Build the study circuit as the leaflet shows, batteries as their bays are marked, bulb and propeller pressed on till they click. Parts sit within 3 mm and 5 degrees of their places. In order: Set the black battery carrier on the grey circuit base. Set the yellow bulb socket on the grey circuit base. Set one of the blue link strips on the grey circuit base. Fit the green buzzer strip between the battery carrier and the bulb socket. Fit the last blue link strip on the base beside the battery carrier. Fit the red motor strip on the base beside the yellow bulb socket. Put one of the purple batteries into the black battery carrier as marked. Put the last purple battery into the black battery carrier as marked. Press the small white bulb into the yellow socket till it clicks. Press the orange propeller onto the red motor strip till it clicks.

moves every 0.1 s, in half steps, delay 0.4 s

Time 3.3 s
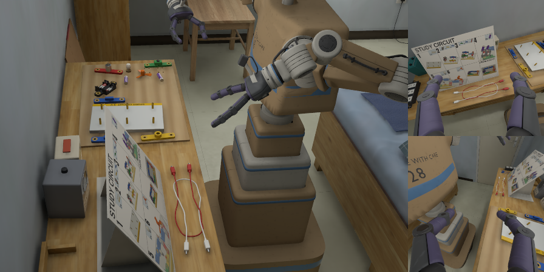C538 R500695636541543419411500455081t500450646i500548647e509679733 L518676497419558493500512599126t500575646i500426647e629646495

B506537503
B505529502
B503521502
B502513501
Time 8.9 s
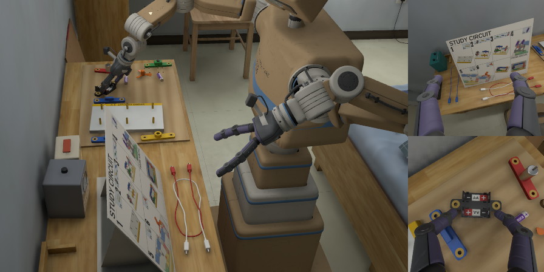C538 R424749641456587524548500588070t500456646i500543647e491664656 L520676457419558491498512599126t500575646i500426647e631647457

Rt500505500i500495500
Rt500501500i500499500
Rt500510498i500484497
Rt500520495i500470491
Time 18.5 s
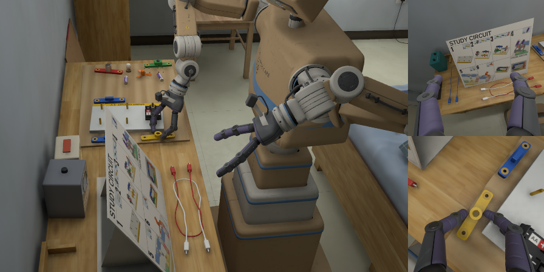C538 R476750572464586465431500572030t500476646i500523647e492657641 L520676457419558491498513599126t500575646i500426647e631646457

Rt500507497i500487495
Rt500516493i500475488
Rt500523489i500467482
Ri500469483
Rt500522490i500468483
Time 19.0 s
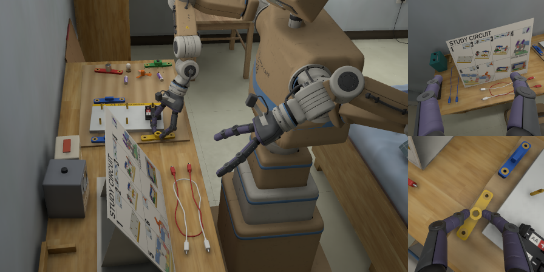C538 R476750572464586465431500572020t500481646i500518647e492657641 L520676457419558491498512599126t500575646i500426647e631646457

hold
hold
R503488503
R501474504
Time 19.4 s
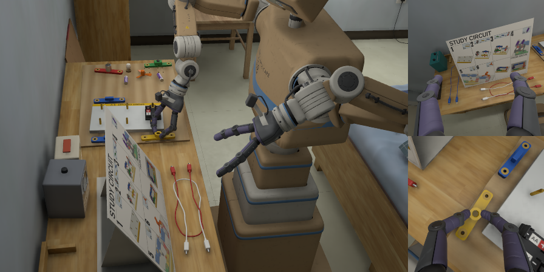C538 R476750572464586465431500572017t500482645i500515646e492657641 L520676457419558491498512599126t500575646i500426647e631646457

R492454509500502500500e508462509
R480436517
R463428534503504500500
R445432549503506500500
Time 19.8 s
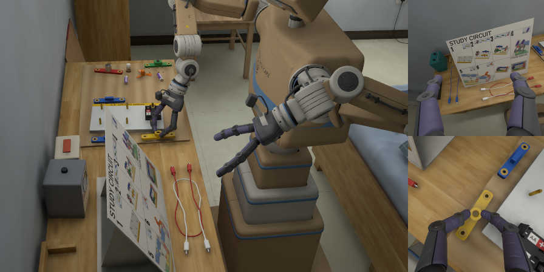C538 R476749572464586465431500572016t500483645i500516646e492657641 L520676457419558491498512599126t500575646i500426647e631646457

R430444559503506500500
R427456562503504500500
R422466566503504500500
R422478569504504502500
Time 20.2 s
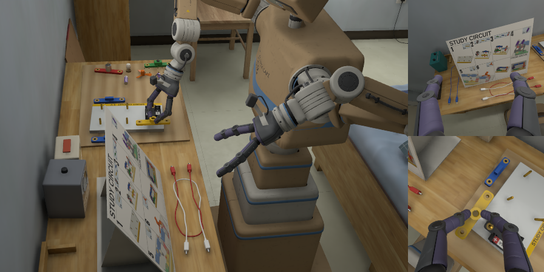C538 R470736577463587467433499574016t500483645i500516646e494648646 L520676457419558491498512599126t500575646i500426647e631646457

R422492569504504502500
R423506567504504502500
R433528560501506502500
R445546549501504502500
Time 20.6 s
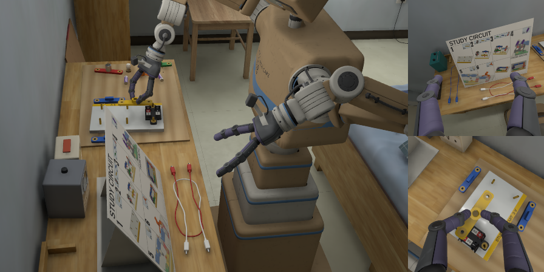C538 R453728591462587470435498576016t500483645i500516646e496644658 L520676457419558491498512599126t500575646i500426647e631647457

R466548531501504502500
R488538513501502502500
R500520503
hold
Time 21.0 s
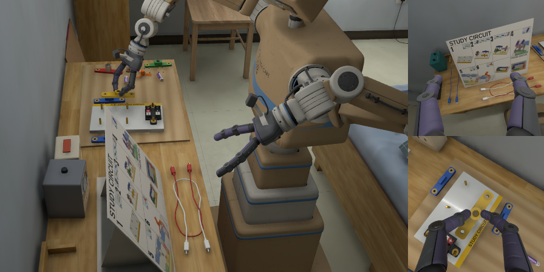C538 R438731604461588473438496578016t500483645i500516646e496647664 L520676457419558491498512599126t500575646i500426647e631647457

hold
hold
R501498502
R501502502500496500500
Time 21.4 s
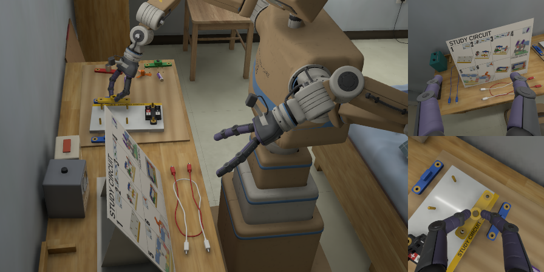C538 R434739607460588474438495579016t500483645i500516646e494653664 L520676457419558491498512599126t500575646i500426647e631647457

R502504499500492500500
R501506502500492500500
R501508502
R501508502
R501508502
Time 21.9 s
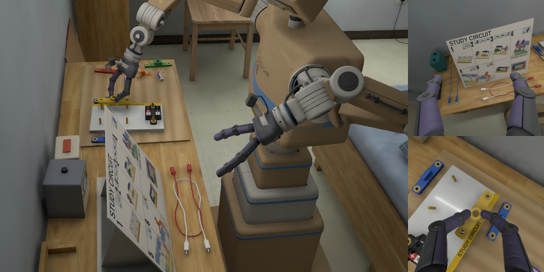C538 R434739607460588474438495578016t500483645i500516646e494653664 L520676457419558491498513599126t500575646i500426647e631647457

R503510503
R503508503
R501508502
R500508503
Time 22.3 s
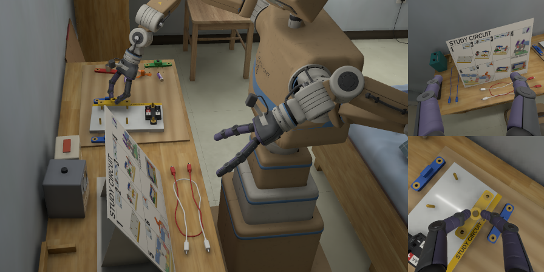C538 R434741606461588472435495576016t500483645i500516646e494655664 L520676457419558491498512599126t500575646i500426647e631647457

R501508502
R503508503
R503510503
R501508502e499502496
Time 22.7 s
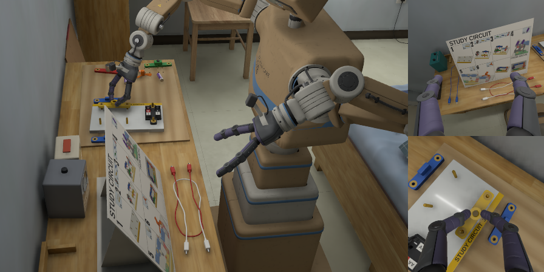C538 R435743606461588473435495576016t500483645i500515646e493656664 L520676457419558491498513599126t500575646i500426647e631647457

Re499502496
R503500503
hold
hold
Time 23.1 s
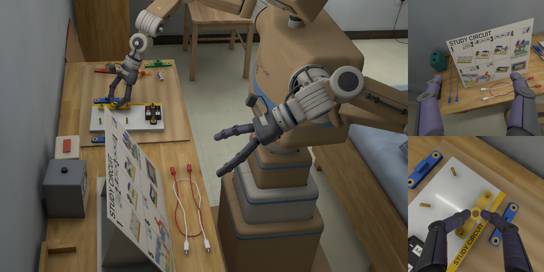C538 R435746606461588473435495576016t500483645i500515646e493658664 L520676457419558491498513599126t500575646i500426647e631647457

Rt500516494i500475488
R501498502t500506498i500491497
Rt500499500i500501500
R501494502t500497500i500503500
R501482502t500495500i500505500
R502470499498502501500t500491501i500510500
R506466482496510501500t500493501i500508500
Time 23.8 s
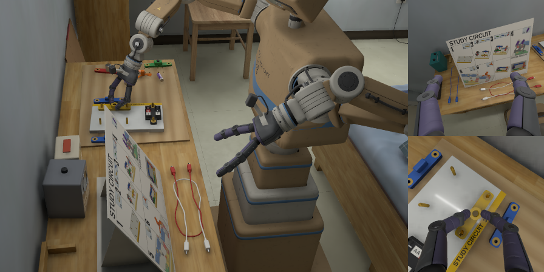C538 R435746606461588473435495576018t500482645i500516646e493658663 L520676457419558491498513599126t500575646i500426647e631647457

R509468458494522502500t500497501
R513480426494534505500
R517492399492542506500
R518502388492544506500
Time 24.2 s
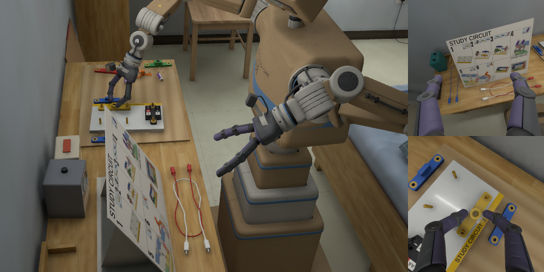C538 R435742606460588473436495577032t500475645i500523646e493656664 L520676457419558491498513599126t500575646i500426647e631647457

R519508389494544508500
R518514401495542510500
R517516418495536510500
R512516446495524507500
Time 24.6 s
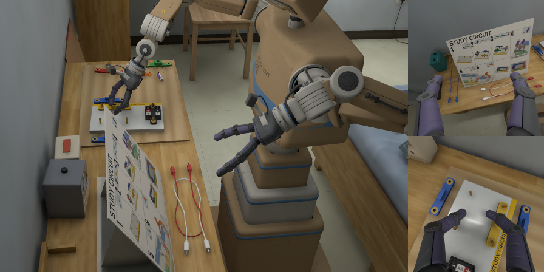C538 R437739588451585480458498591036t500473646i500526646e492655650 L520676457419558491498513599126t500575646i500426647e631647457

R507514468497512503500
R502508487
R503502497
hold
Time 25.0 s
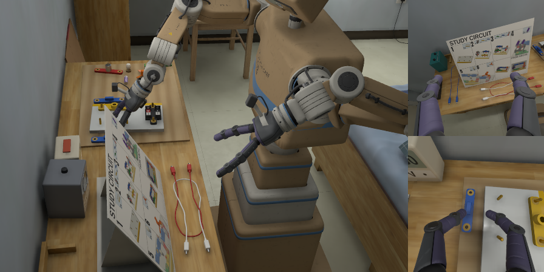C538 R440743568442581491485500599036t500473646i500526646e495662623 L520676457419558491498513599126t500575646i500426647e631646457

hold
hold
hold
R501496504
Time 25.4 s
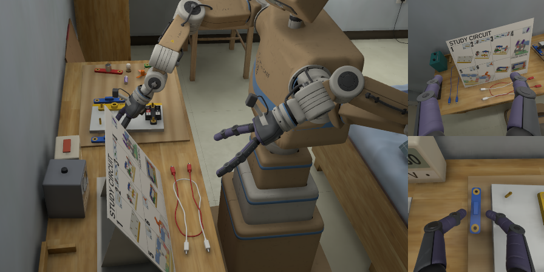C538 R440745565442581493489501599036t500473646i500526646e497665617 L520676457419558491498513599126t500575646i500426647e631646457

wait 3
R490508501501500502500t500505500i500496500
R482520500
R484522500t500505500i500496500
R490518501t500505500i500496500
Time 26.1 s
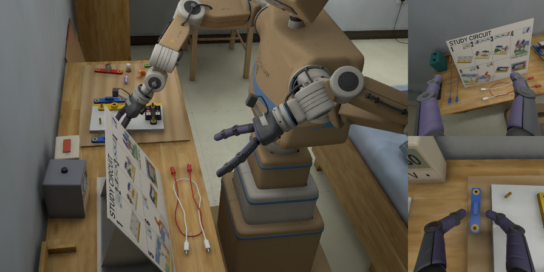C538 R440744565442581493489501599036t500473646i500526646e497665617 L520676457419558491498512599126t500575646i500426647e631647457

R496510501t500505500i500496500
Rt500505500i500496500
R503498503t500505500i500496500
R503498503t500505500i500496500
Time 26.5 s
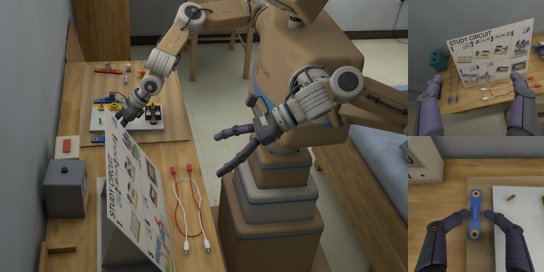C538 R437748565441581493489500599029t500478646i500524646e498668615 L520676457419558491498512599126t500575646i500426647e631646457

Rt500505500i500496500
Rt500505500i500496500
Rt500505500i500496500
Rt500501500i500499500
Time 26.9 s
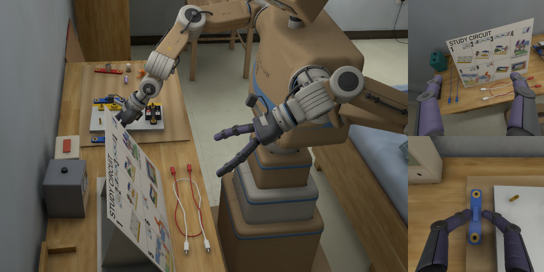C538 R436750565441581493489500599018t500484646i500519646e498670614 L520676457419558491498513599126t500575646i500426647e631646457

Rt500506497i500491496
Rt500511494i500482492
Rt500514492i500477489
Rt500513493
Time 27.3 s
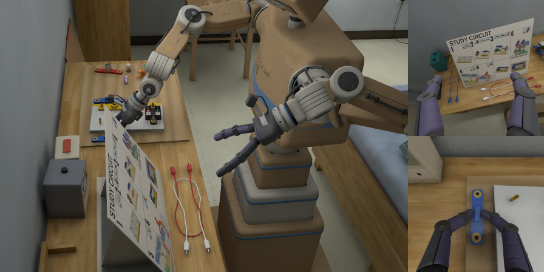C538 R436750565441581493489500599010t500489647i500516647e498670614 L520676457419558491498513599126t500575646i500426647e631646457

R501496502t500513494i500477489
R501488502
R501474504500502500500
R502454512
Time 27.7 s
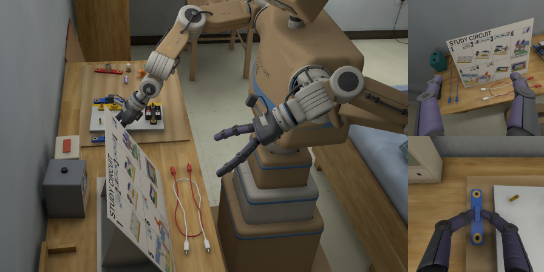C538 R436750565441581493489500599008t500491645i500515647e498670614 L520676457419558491498513599126t500575646i500426647e631646457

R505436522503502500500
R505428543504502502500
R506434563504504502500
R507466573503504500500e486460551
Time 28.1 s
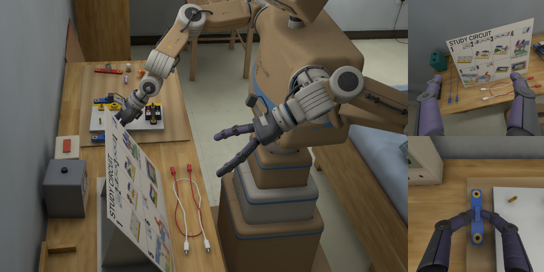C538 R436748565441581494489500599007t500491645i500515647e498668614 L520676457419558491498512599126t500575646i500426647e631647457

R506502569503504500500e488484547
R503524544
R503530519502502499500
R502520506
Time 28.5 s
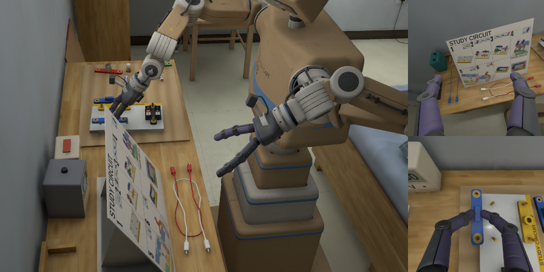C538 R437734573440580496491498600007t500491645i500515647e496657623 L520676457419558491498512599126t500575646i500426647e631647457

hold
hold
hold
R503498503
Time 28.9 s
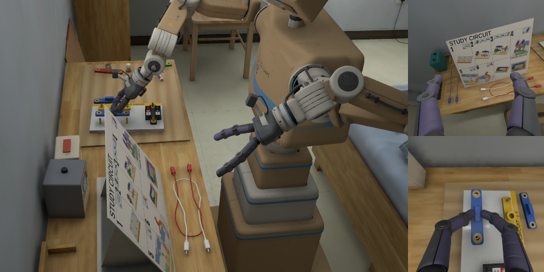C538 R437738583440580499493496600007t500491645i500515647e494657629 L520676457419558491498513599126t500575646i500426647e631646457

R504500502503500500500
R504504502
R503506503
R503508503
R501508502
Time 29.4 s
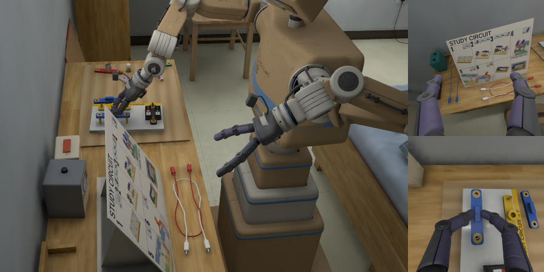C538 R438739583440580499493496600007t500491645i500515647e494658629 L520676457419558491498513599126t500575646i500426647e631646457

R501508502
R503510503
R503508503
R503508503
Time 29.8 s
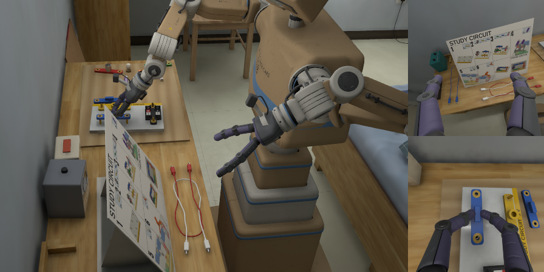C538 R438741583440580500493495600007t500491645i500515646e494659628 L520676457419558491498512599126t500575646i500426647e631646457

R503508503
R503508503
R503508503
R503508503
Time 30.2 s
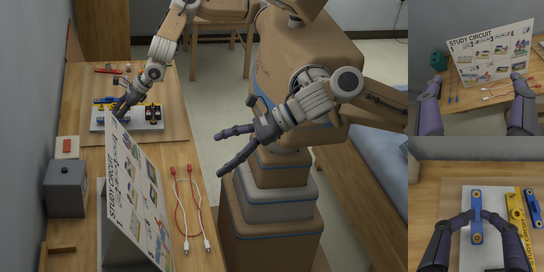C538 R438743583440580500493495600007t500491645i500515646e494660628 L520676457419558491498512599126t500575646i500426647e631646457

R503506503
hold
hold
Rt500511495i500483493
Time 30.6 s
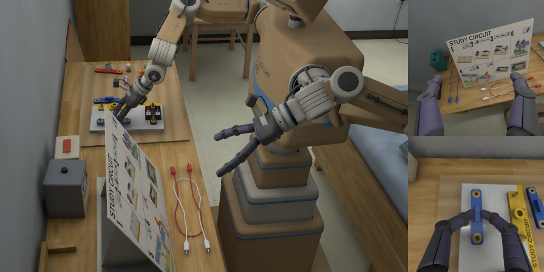C538 R438745583440580500493495600007t500491645i500515646e494662628 L520676457419558491498513599126t500575646i500426647e631646457

R503496503t500504499i500494498
Rt500499500i500501500
R503492503t500497500i500503500
R503482503t500495500i500506500
R502472506500502500500t500479500i500517500
R508470528500512497500t500475500i500520500
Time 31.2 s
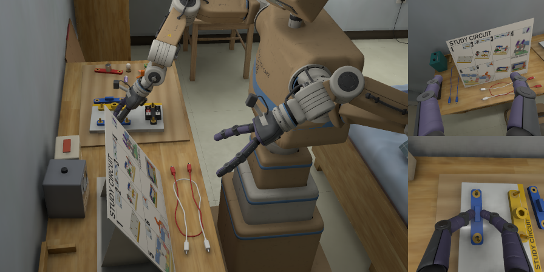C538 R438746583440580500493495600008t500491645i500515647e494662627 L520676457419558491498513599126t500575646i500426647e631646457

R514472554499522496500t500480500i500515500
R522480581499532493500
R528486602497540490500e496472542
R529488615497544490500e502458546
